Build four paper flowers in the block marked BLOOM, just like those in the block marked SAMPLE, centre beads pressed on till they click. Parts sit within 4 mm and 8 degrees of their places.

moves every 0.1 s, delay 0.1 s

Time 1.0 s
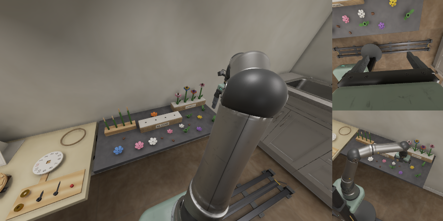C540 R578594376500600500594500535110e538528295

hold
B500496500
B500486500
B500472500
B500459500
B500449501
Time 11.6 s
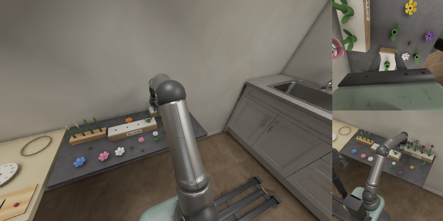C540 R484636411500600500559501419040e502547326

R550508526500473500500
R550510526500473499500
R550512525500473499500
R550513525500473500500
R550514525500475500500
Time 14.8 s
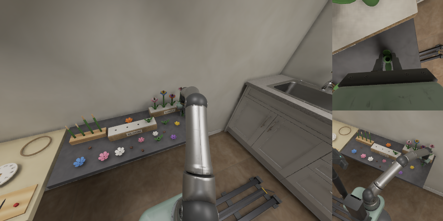C540 R534663434500600500600500505023e531573350

R467474485499511500500
R457471481499515500500
R453472479500519500500
R452473478500521500500
R451474477499522500500e477478479
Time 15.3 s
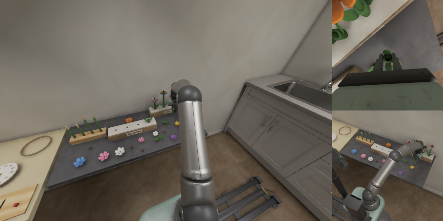C540 R514649425500600501597500478023e520559341

R452476478499523500500
R452477478500524500500
R450479478500524500500
R450481477500524500500
R449483477500524500500
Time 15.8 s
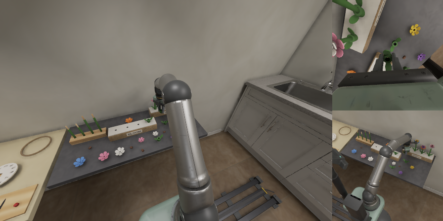C540 R486636413500600500578500438023e507549330

R449486476500523500500
R447491476499522501500
R447497476499520501500
R454509480500517500500
R463519484500514500500
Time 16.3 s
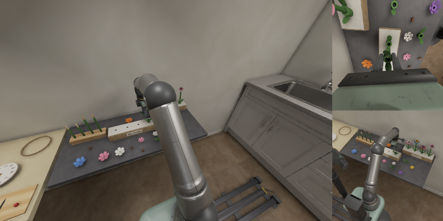C540 R458631400500600500546500411023e493546321

R478524490500510500500
R490522495500506500500
R498514498
hold
hold
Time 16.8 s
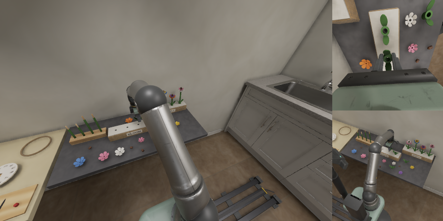C540 R449641395500600500534500406023e486549320

hold
hold
R495507499
R491515497
R492518497
R496516498
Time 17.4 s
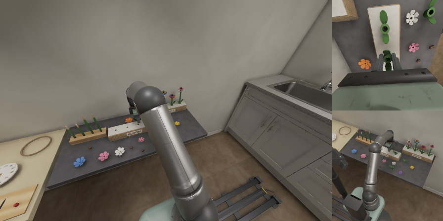C540 R448645395500600500534500406023e485550321

R498512499
R499509500
R500505500
R500502500501500500517
hold
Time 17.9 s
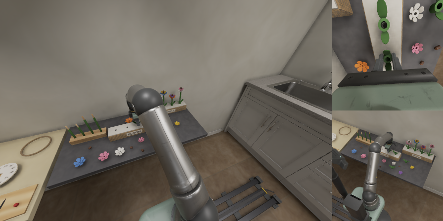C540 R446651394500600500534500406023e483552322

hold
hold
hold
hold
R500488500
R501475500
